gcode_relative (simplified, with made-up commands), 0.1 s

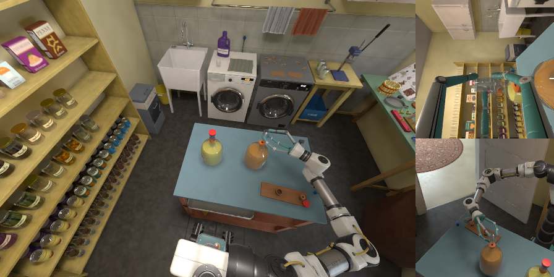R 670 -197 335, 45 89 0, -45 23 -86, 42, tips 0 -25 199, 23 11 199, -28 17 200. Base. Camera 54 7 1068, 56 15 -82, 24 -97 -1

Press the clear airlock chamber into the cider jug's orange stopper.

G91 G1 X0.3 Y-0.3 Z-1.1 A0.0 B0.0 C0.0 S39.4
M100 (thumb) 0.0 -1.5 -0.7
